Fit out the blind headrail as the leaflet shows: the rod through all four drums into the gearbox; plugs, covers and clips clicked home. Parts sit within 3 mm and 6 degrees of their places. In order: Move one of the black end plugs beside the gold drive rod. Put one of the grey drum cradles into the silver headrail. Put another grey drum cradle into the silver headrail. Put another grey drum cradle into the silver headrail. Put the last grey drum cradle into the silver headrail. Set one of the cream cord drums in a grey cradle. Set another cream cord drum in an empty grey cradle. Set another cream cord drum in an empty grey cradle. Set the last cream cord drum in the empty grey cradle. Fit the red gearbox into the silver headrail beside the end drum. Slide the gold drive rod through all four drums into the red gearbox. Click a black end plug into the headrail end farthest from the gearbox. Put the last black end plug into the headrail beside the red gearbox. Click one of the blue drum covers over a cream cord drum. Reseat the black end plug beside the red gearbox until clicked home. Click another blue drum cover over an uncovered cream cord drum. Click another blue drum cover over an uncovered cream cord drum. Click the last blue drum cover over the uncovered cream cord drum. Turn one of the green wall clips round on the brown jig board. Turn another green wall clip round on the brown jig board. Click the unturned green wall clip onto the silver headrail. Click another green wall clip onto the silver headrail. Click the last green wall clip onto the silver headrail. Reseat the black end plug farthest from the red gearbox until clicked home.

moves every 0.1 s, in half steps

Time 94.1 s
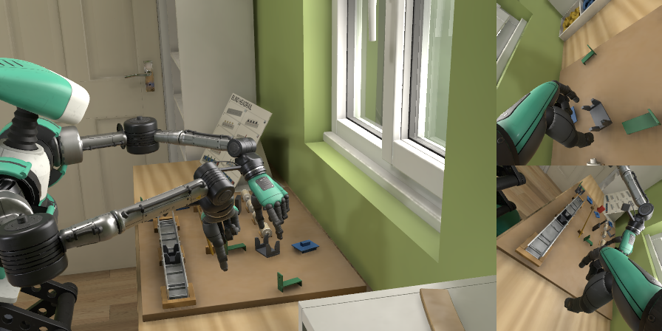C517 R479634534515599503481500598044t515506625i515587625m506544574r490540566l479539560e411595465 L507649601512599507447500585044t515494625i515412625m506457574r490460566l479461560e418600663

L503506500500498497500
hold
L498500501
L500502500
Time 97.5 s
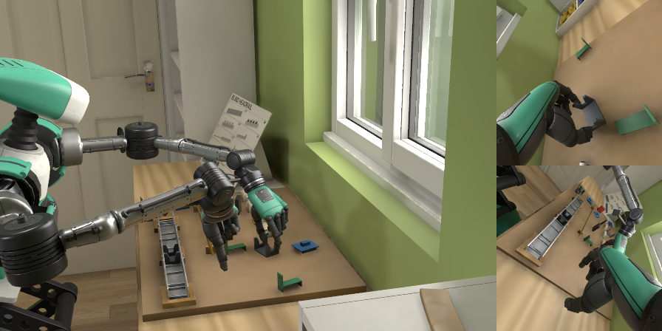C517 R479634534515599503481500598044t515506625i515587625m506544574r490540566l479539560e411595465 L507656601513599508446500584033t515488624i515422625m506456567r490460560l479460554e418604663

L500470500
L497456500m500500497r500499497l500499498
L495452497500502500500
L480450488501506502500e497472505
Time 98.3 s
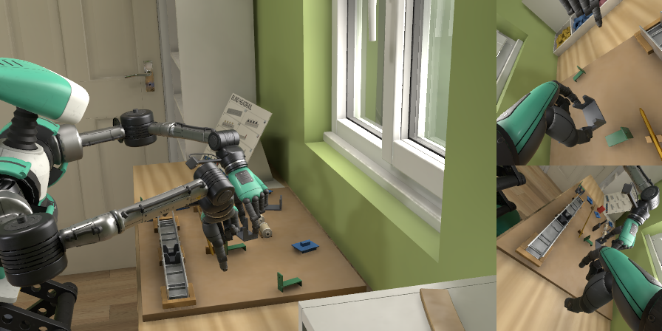C517 R479634534515599503481500598044t515506625i515587625m506544574r490540566l479539560e411595465 L492641591512599506455500589033t515488624i515422625m506455563r490458556l478459551e416596668

L409496439498518504500e491492515
L408500438498518504500e495494509
L406500436498518504500e498494504
L408500438499518506500e500494500
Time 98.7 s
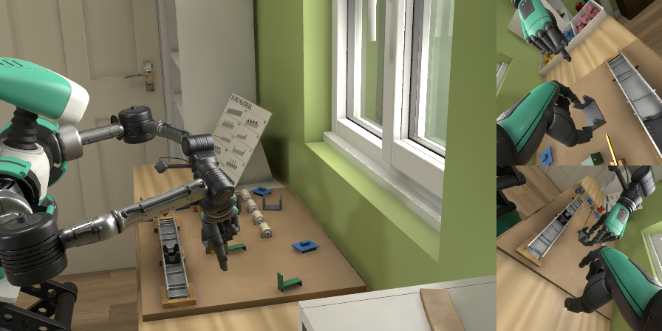C517 R479634534515599503481500598044t515506625i515587625m506544574r490540566l479539560e411595465 L472641578511599504467500595034t515488624i515422625m506455563r490457556l478459551e414594670

L409498439499518506500e502494493
L418498445498516504500e502492493
L429500452498514504500
L447510465498510504500
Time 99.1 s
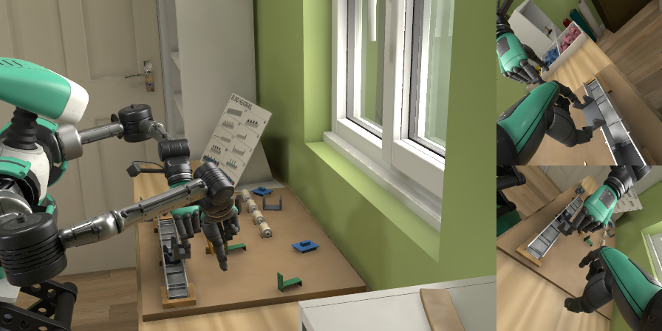C517 R478634534515599503481500598044t515506625i515587625m506544574r490540566l479539560e411595465 L456642567508600502478500598034t515488624i515422625m506455563r490457556l478459551e415593668

L468518479500506503500
L484520490498504501500
L495512497
hold
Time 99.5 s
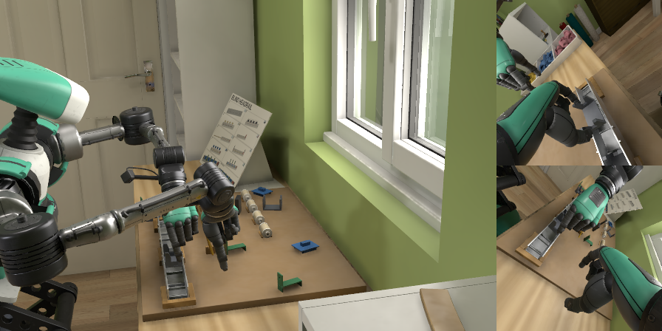C517 R479634534515599503481500598044t515506625i515587625m506544574r490540566l479539560e411595465 L453645565508600501480500598034t515488624i515422625m506455563r490457556l478459551e416595668

hold
hold
L502498499500500503500
L502500496499502506500
L502504496
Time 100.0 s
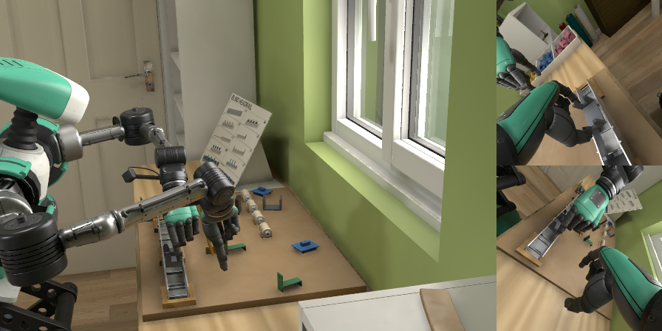C517 R479634534515599503481500598044t515506625i515587625m506544574r490540566l479539560e411595465 L453645565506600501481500598034t515488624i515422625m506455563r490457556l478459551e416595667

L502508499500502503500
L500510500
L501508502
hold
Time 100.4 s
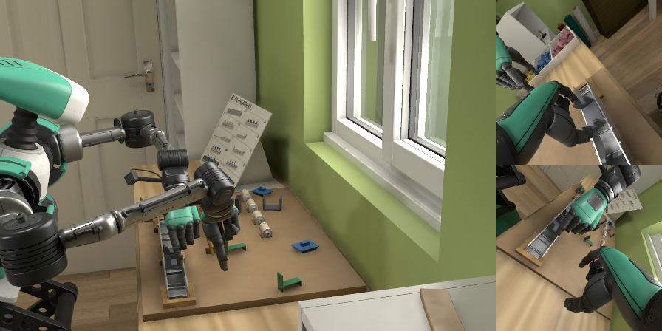C517 R479634534515599503481500598044t515506625i515587625m506544574r490540566l479539560e411595465 L453647565504600501482500598034t515488624i515422625m506455563r490457556l478459551e416597667

L501504502
L500506500500500497500
L497508500501500494500
L494508499501500489500
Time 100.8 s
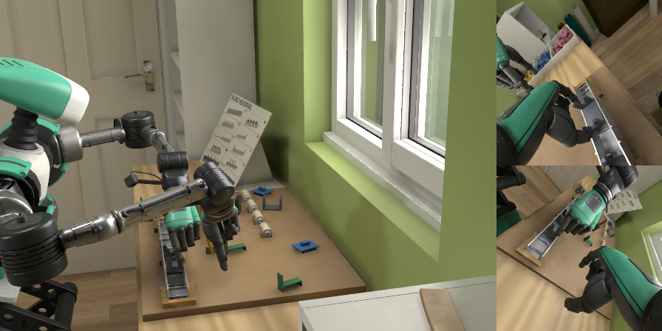C517 R479634534515599503481500598044t515506625i515587625m506544574r490540566l479539560e411595465 L453648565506600501482500598034t515488624i515422625m506455563r490457556l478459551e416597667

L494510499503500488500
L496510498503500490500
L498510497503500495500
L499512498506500498500e504490489
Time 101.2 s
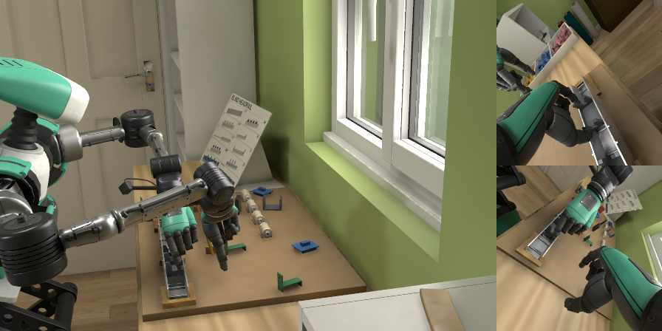C517 R479634534515599503481500598044t515506625i515587625m506544574r490540566l479539560e411595465 L453650565513599503482500598034t515488624i515422625m506455563r490457556l478459551e416596667

L499512498506500501500
L500510500506500501500
L500510500504500499500
L499510498
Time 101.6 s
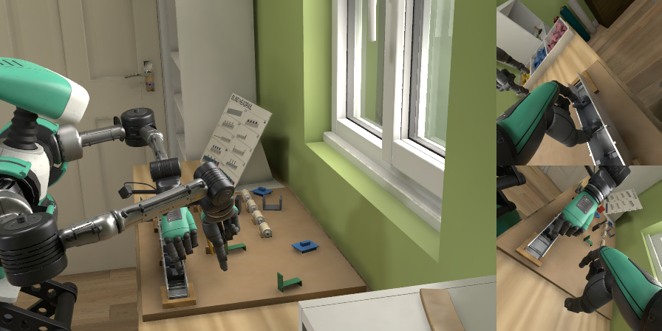C517 R479634534515599503481500598044t515506625i515587625m506544574r490540566l479539560e411595465 L453653565513599507482495598034t515488624i515422625m506455563r490457556l478459551e417595665

L499510498
L499508498
hold
L500504500497500502500
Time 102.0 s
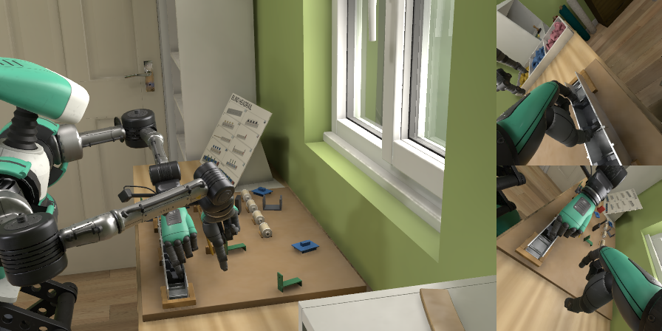C517 R479634534515599503481500598044t515506625i515587625m506544574r490540566l479539560e411595465 L453655564514599507482495598034t515488624i515422625m506455563r490457556l478459551e417596665

L500506503494500502500
L498508504491500502500
L498506504493500501500
hold
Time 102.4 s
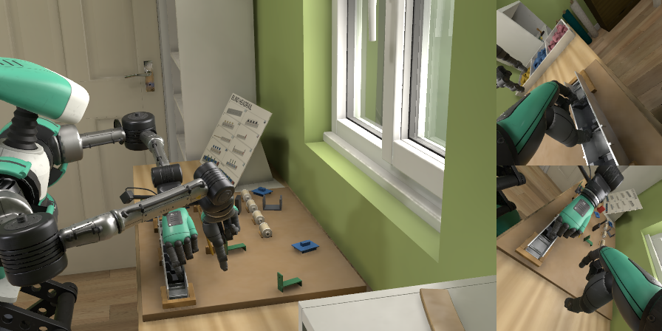C517 R479634534515599503481500598044t515506625i515587625m506544574r490540566l479539560e411595465 L453656565512599502482500598034t515487624i515422625m506455563r490457556l478459551e416598667

hold
L500500500t500482497i502518497
Lt500492499i501508499
L500498500t500501500i500499500
Lt500501500i500499500
Lt500502500i500499500
L500494500t500502500i500498500
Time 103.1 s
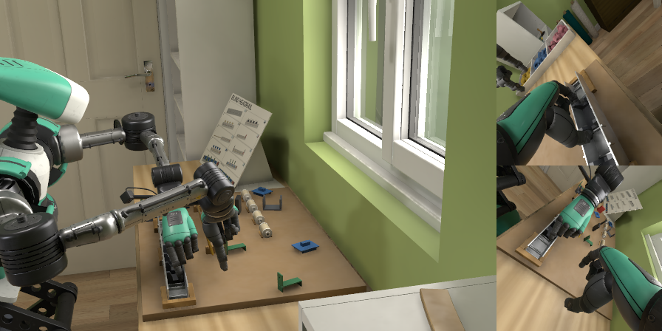C517 R479634534515599503481500598044t515506625i515587625m506544574r490540566l479539560e411595465 L453656565512599502482500598037t515490624i514420625m506455563r490457556l478459551e416598667

L500472500t500504500i500495500m500500501
L501448502t500505500i500493500m500501505r500501502l501502503
L506440508500496500500m500500506r500502506l500502505
L512450519500490500500t500501500m500500506r500501504l500501504e490470513
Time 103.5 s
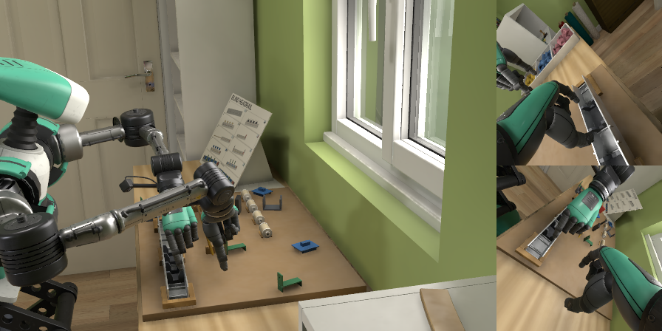C517 R479634534515599503481500598044t515506625i515587625m506544574r490540566l479539560e411595465 L453648566512599502481500598045t515494624i514414625m506455567r490458558l479460554e416595668

L529466543500482500500m500500505r500501506l500500502
L545484569500474500500m500501504r500501505l500500502
L557494588500466500500m500501504
L562498598500462500500
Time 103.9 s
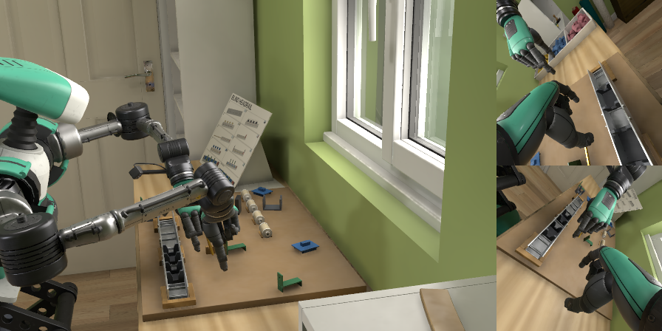C517 R479634534515599503481500598044t515506625i515587625m506544574r490540566l479539560e411595465 L462643578512599504463501593044t515494624i514413625m506456573r490460565l478461557e411592675

L566500600502460499500r500500501l501500502e470492539
L566500600503460500500e474490531
L566498600502462499500e477494526
L566500600502462499500l500500501e480500523
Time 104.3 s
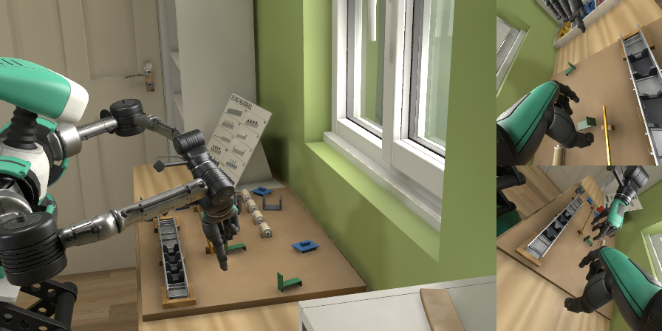C517 R479634534515599503481500598044t515506625i515587625m506544574r490540566l479539560e411595465 L476643600510599508438500579044t515494624i514413625m506456574r490460566l479461559e405592683

L566500600502460499500e485500517
L565500602503460500500e490498510
L566498600502462499500e493500508
L568500602502462499500e498500501
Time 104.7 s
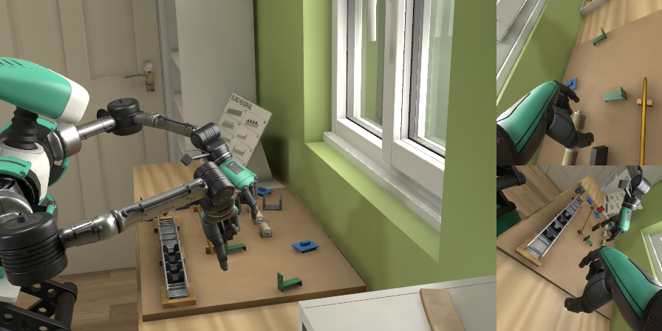C517 R479634534515599503481500598044t515506625i515587625m506544574r490540566l479539560e411595465 L490643621508599511419500558044t515494624i514413625m506456574r490460566l479461559e403592685

L568502602502460499500
L566498600503460498500
L565500599504462499500
L564500594502462499500
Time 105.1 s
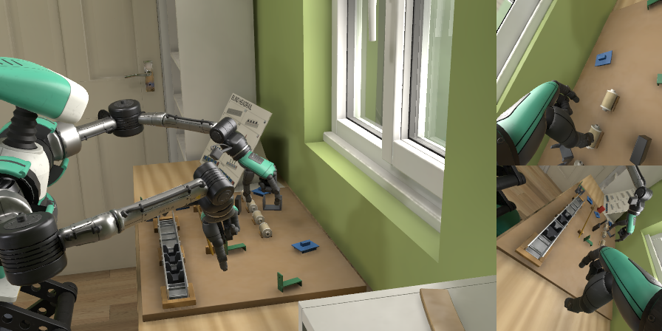C517 R479634534515599503481500598044t515506625i515587625m506544574r490540566l479539560e411595465 L505643643504599513405500532044t515494624i514413625m506456574r490460566l479461559e404592684

L556504583502466499500
L545510567502474499500
L529518543502482499500e516504482
L516528520502490499500
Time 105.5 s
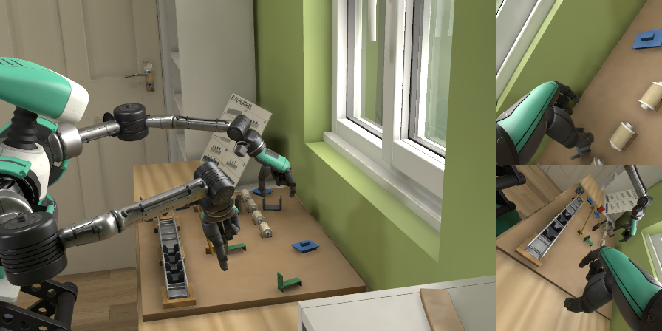C517 R479634534515599503481500598044t515506625i515587625m506544574r490540566l479539560e411595465 L514645658501599514401499513044t515494624i514413625m506456574r490460566l479461559e408594679

L507520505
hold
L499498498502500499500
hold
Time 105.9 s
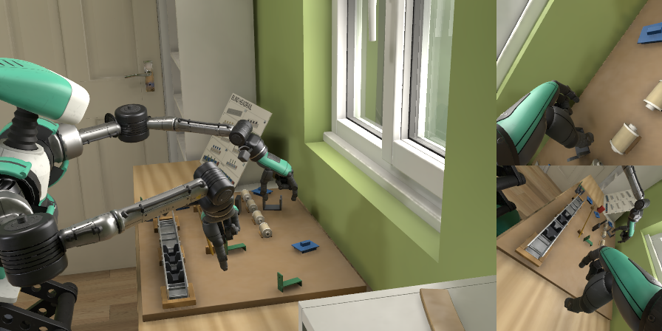C517 R479634534515599503481500598044t515506625i515587625m506544574r490540566l479539560e411595465 L515648658501599515401500511044t515494624i514413625m506456574r490460566l479461559e409595679

hold
hold
hold
B500504500
B500517499
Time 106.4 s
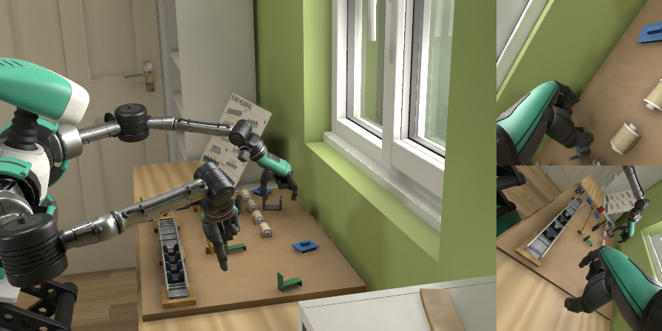C517 R478635535515599504481499598044t515506625i515587625m506544574r490540566l479539560e411595465 L515648659501599515401500511044t515494624i514413625m506456574r490460566l479461559e409595679

B500532498
B500543497
B500546497
B500540497
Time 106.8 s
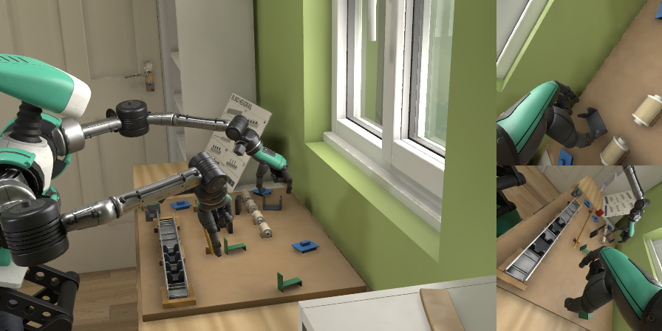C517 R474634552515599503482500598044t515506625i515587625m506544574r490540566l479539560e406595480 L512648676502599515401500512044t515494624i514413625m506456574r490460566l479461559e406595694

B500526498
hold
hold
hold
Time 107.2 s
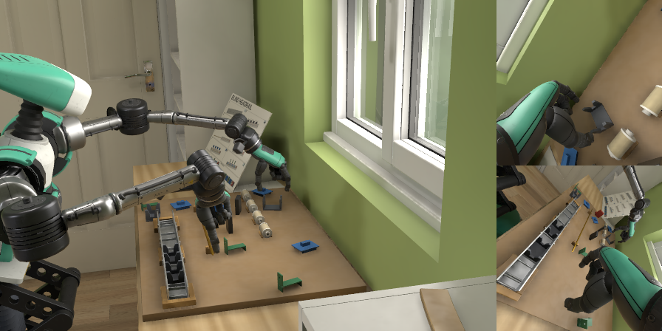C517 R474635555515599503482500598044t515506625i515587625m506544574r490540566l479539560e405595487 L512648678502599515401500512044t515494624i514413625m506456574r490460566l479461559e405595700

hold
hold
L494508505
L491516505
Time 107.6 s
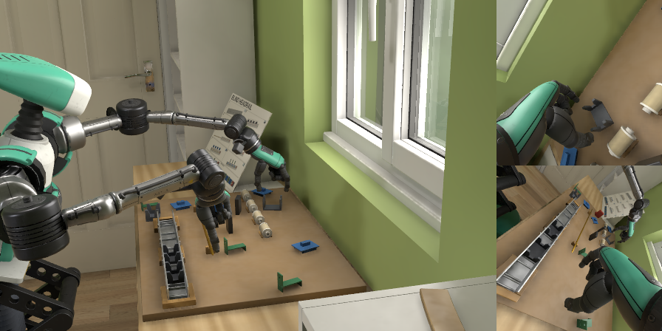C517 R474634556515599503482500598044t515506625i515587625m506544574r490540566l479539560e405595487 L511649680502599515401500512044t515494624i514413625m506456574r490460566l479461559e405595701

L492524503500498500500
L497526502
L498526501
L500522500
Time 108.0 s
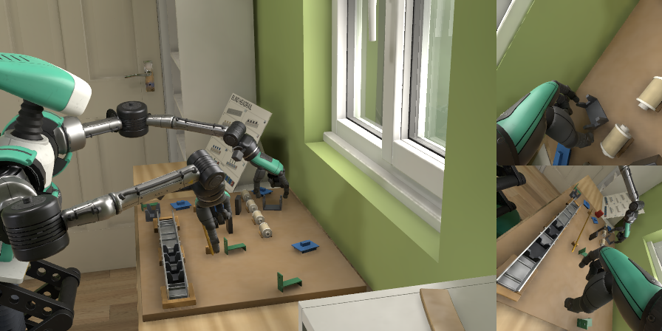C517 R474634555515599503482500598044t515506625i515587625m506544574r490540566l479539560e405595487 L510654680502599515401500511044t515494624i514413625m506456574r490460566l479461559e405597702

L500516500
L500510500
hold
hold
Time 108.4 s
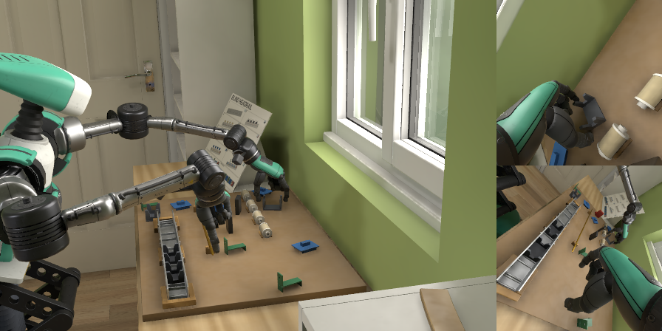C517 R474634555515599503482500598044t515506625i515587625m506544574r490540566l479539560e405595487 L510656680502599515401500511044t515494624i514413625m506456574r490460566l479461559e405598702

hold
hold
hold
L499500498
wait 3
L502498499t500495500i500506500
L500498497
L500498497500502500500i500506500
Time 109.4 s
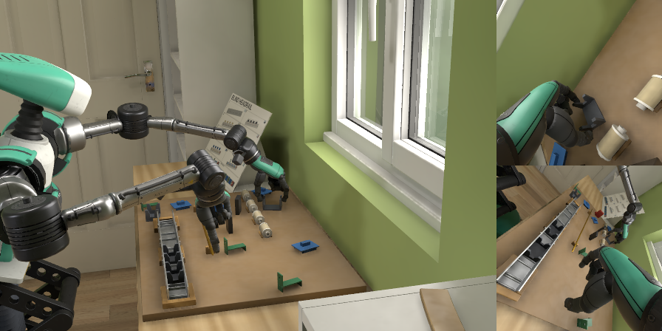C517 R474634555515599503482500598044t515506625i515587625m506544574r490540566l479539560e405595487 L510656679502599515401500511038t515490624i514418625m506456574r490460566l479461559e405598701

Lt500496500i500505500
Lt500496500i500505500
Lt500501500i501500500
Lt501494500i501507500m500500499r500500499
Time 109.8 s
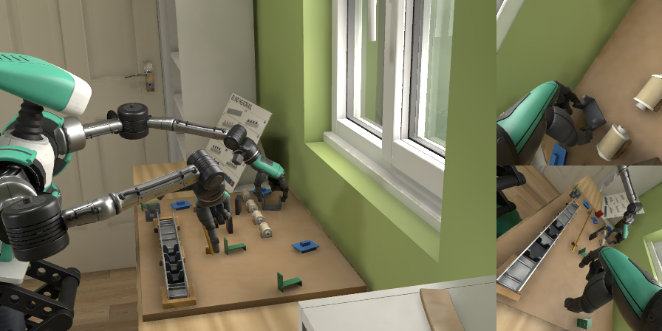C517 R474634555515599503482500598044t515506625i515587625m506544574r490540566l479539560e405595487 L511656679502599515401500512036t515489624i515420625m506456574r490460566l479461559e405599701

Lt501486499i502515498m500500497r500500497l500500497
Lt502479497i502520496l501500497
Lt501480497m500500497r500500497
Lt501478496i502520496m500500497r500500497l501499498
Lt501478497m500500497l500500498
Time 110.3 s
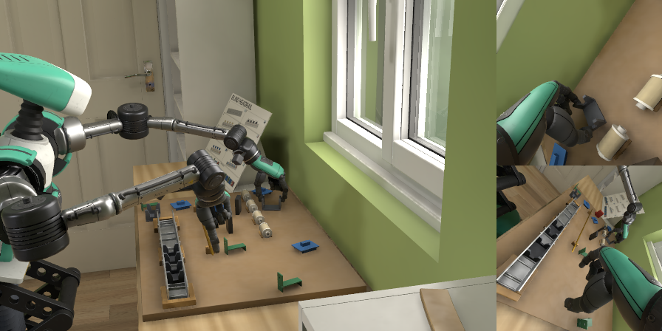C517 R474634555515599503482500598044t515506625i515587625m506544574r490540566l479539560e405595487 L511656679502599515401500512033t515487624i515422625m506456570r490460562l479460556e405599701

Lm500500497r500500497l500500498
L500496500m500500497r500500497l500500498
L500484500
L500472500m500500497r500499498l500499498
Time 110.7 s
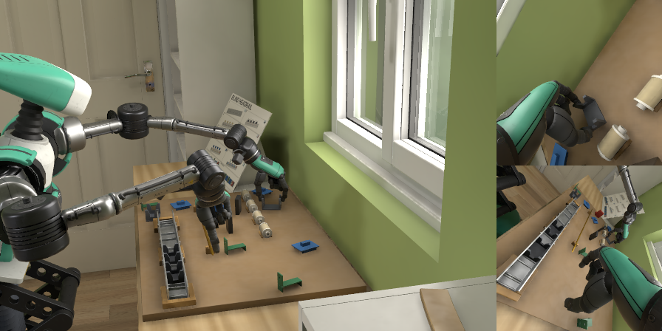C517 R474634555515599503482500598044t515506625i515587625m506544574r490540566l479539560e405596487 L511655679502599515401500512033t515487624i515422625m506456566r490460559l479460553e405598701

L499462498
L499456498
L495452497499502498500t502479497m500499498r499499499l500499499e495476504
L488452491498508501500
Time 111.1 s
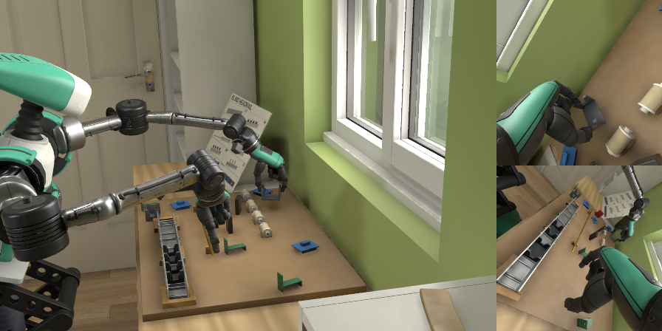C517 R474634555515599503482500598044t515506625i515587625m506544574r490540566l479539560e405595487 L510647679502599515401500512033t515488624i515422625m506456564r490459557l478459552e404595702

L469454474498518501500
L449462451498528501500r500499499
L430476433497538500500
L418490422496544501500e460494539
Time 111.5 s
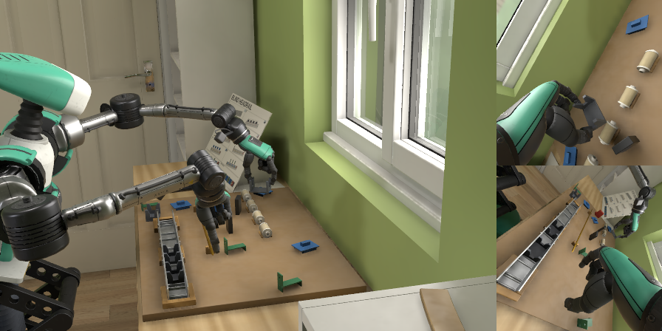C517 R474634555515599503482500598044t515506625i515587625m506544574r490540566l479539560e405595487 L501639670505599513405500531034t515488624i515422625m506455563r490458556l478458551e399592708

L413498419497544502500
L414498417497544502500
L414500417497546502500
L414500417497546502500
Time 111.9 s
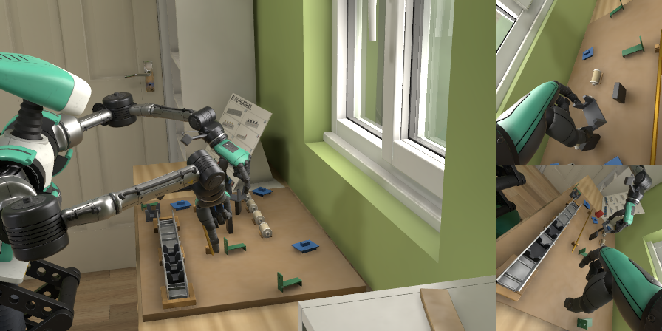C517 R474634555515599503482500598044t515506625i515587625m506544574r490540566l479539560e405595487 L483639653508599510420501560034t515488624i515422625m506455563r490458556l478458551e392592714

L412500417497546502500e487500510
L412500417498546504500
L414500417498546504500
L414500417498546504500
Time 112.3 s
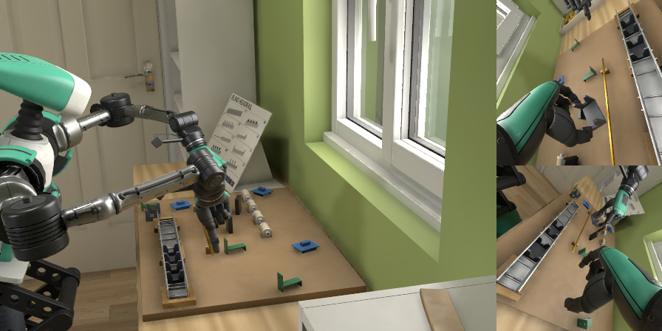C517 R474634555515599503482500598044t515506625i515587625m506544574r490540566l479539560e405595487 L465639636509599506443500583034t515488624i515422625m506455563r490458556l478458551e391593715

L416500419497544502500
L417502420498542504500e516500488
L428506432498538504500e519500485
L444514445498532504500e519504485
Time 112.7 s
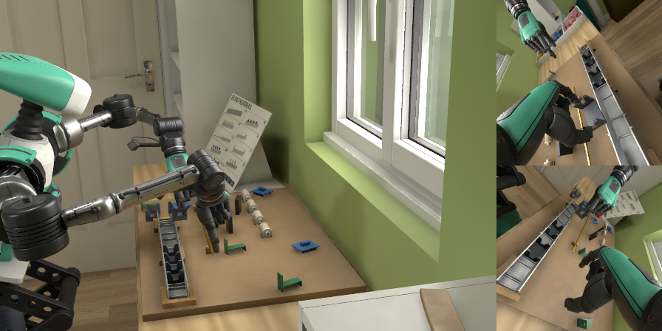C517 R474634555515599503482500598044t515506625i515587625m506544574r490540566l479539560e405595487 L448639620509600503471500596034t515488624i515422625m506455563r490458556l478458551e393593713

L466524466497520502500
L482528484498510501500
L492520493
L498508497500502500500
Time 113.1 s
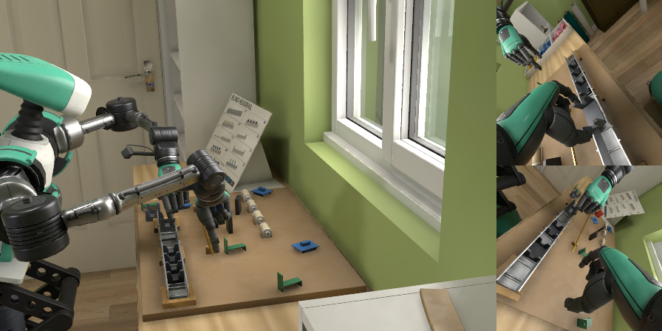C517 R474634555515599503482500598044t515506625i515587625m506544574r490540566l479539560e405596487 L443644615508600501480500598034t515488624i515422625m506455563r490458556l478458551e395595712

L500500500
hold
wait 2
L502500499
L505504496500500503500
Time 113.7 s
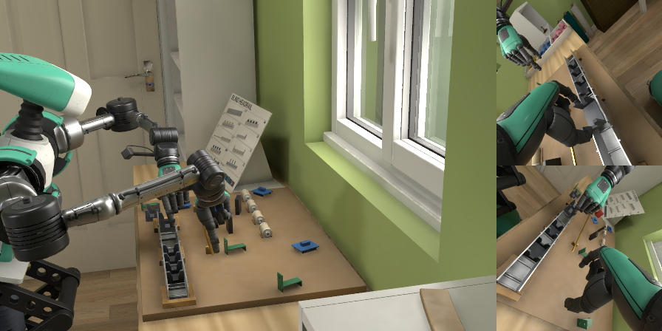C517 R474634555515599503482500598044t515506625i515587625m506544574r490540566l479539560e405596487 L443645615508600501481500598034t515488624i515422625m506455563r490458556l478458551e396596712

L505508496501500504500
L503510498
L502510499
L500506500
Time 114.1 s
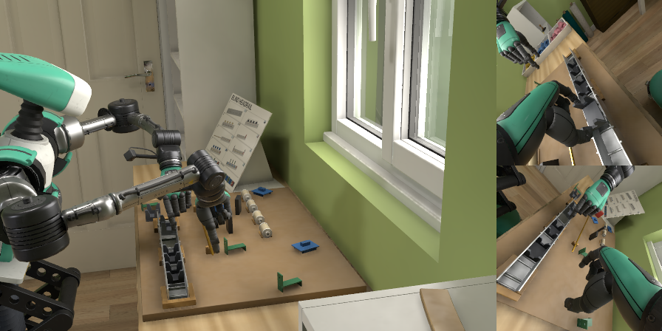C517 R474634555515599503482500598044t515506625i515587625m506544574r490540566l479539560e405596487 L444647614506600502481499598034t515488624i515422625m506455563r490458556l478458551e397596711

L501504502
L501504502
L500506500
L497508500501500494500
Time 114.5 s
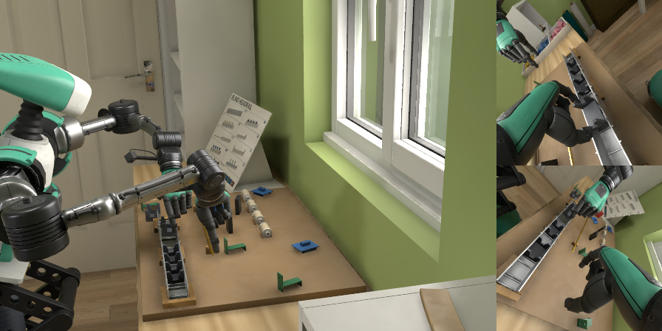C517 R474634555515599503482500598044t515506625i515587625m506544574r490540566l479539560e405596487 L444648614506600502481499598034t515488624i515422625m506455563r490458556l478458551e397597711

L494510499501500489500
L494510499503500488500
L496510498503500490500
L496510498503500495500
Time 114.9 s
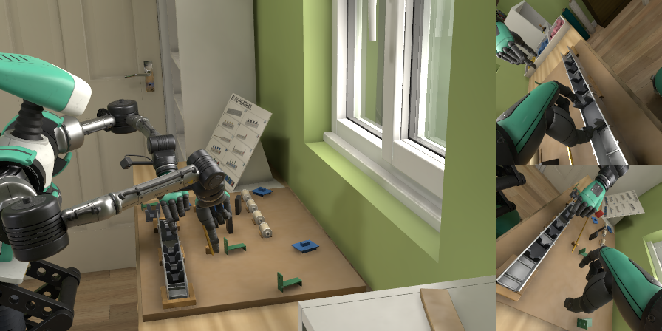C517 R473634555515599503482500598044t515506625i515587625m506544574r490540566l479539560e405596487 L443650614514599503481499598034t515488624i515422625m506455563r490458556l478458551e396597712

L499512498506500498500
L499510498506500501500
L499510498506500501500
L499510498504500499500
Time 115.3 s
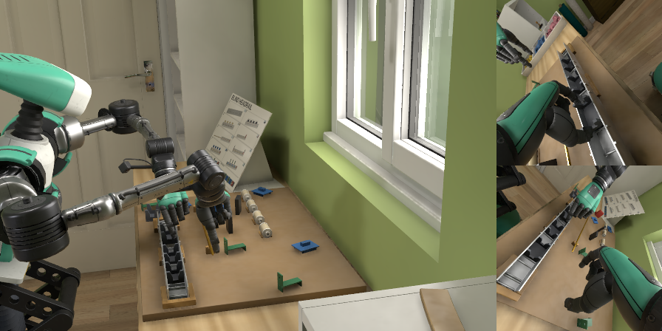C517 R474634555515599503482500598044t515506625i515587625m506544574r490540566l479539560e405596487 L443652614514599507481496598034t515488624i515422625m506455563r490458556l478458551e397597710

L499512498
L499510498
L499506498
L499504498
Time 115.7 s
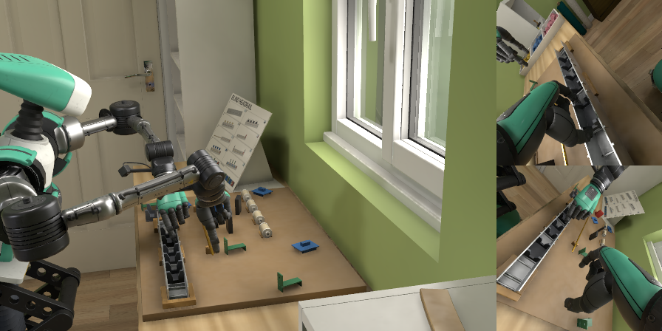C517 R474634555515599503482500598044t515506625i515587625m506544574r490540566l479539560e405596487 L443655614515599508481495598034t515488624i515422625m506455563r490458556l478458551e398598710

L500504500497500502500
L500506503494500502500
L501506504493500501500
L501506504493500501500
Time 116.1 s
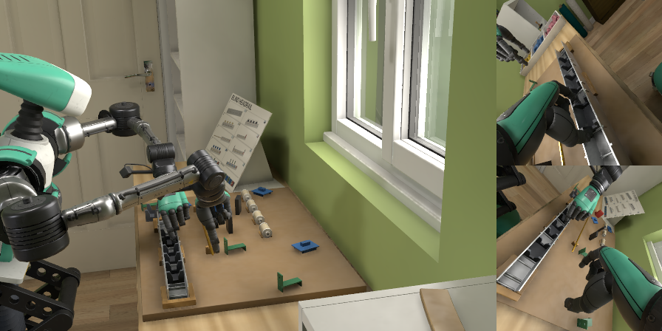C517 R474634555515599503482500598044t515506625i515587625m506544574r490540566l479539560e405596487 L443656614514599505481498598034t515488624i515422625m506455563r490458556l478458551e397599711

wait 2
Lt501486498i501513498
L500500500t500497500i500503500
Lt500501500i500499500
Lt500501500i500499500
